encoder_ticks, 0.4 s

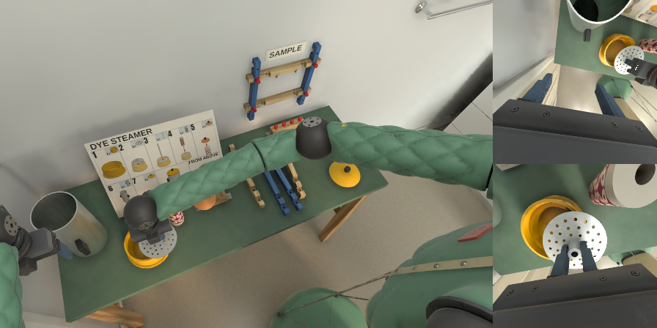R joints 61 -13 -92 65 -117 82 -87, 654 403 104, 0 1 -100, -23 -97 0, 21. L joints 18 67 -14 103 69 -100 4, 667 633 314, 0 0 -100, -22 -97 0, 82. Torso joints 902. Base. Camera 279 400 1051, 39 -36 -85, -60 -80 6
2748,1901,1001,2783,712,2978,1059,21,2258,2810,1893,3215,2838,911,2096,82,902,0,0,2048

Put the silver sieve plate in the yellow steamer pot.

2751,1865,1004,2713,720,2966,1026,0,2258,2810,1893,3214,2838,911,2095,82,902,0,0,2048
